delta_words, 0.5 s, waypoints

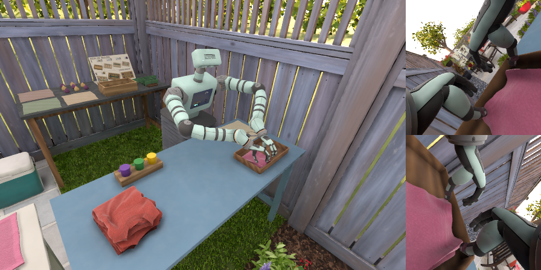R 367 715 891, 30 92 -26, 93 -35 -15, 36, tips 13 15 104, 18 64 105, 3 64 105. L 431 715 952, 24 92 -32, -42 40 82, 36, tips 13 -15 105, 18 -64 105, 3 -64 105. Base. Camera 775, 2 53 85, 100 -4 0

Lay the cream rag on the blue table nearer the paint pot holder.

R left 6 up 51 away 4 tipaway 2 tipleft 2 open 1t500500500i500500500m500500500 L left 4 up 51 away 5 tipaway 2 tipleft 2 open 1t500500500i500500500m500500500 B500500500
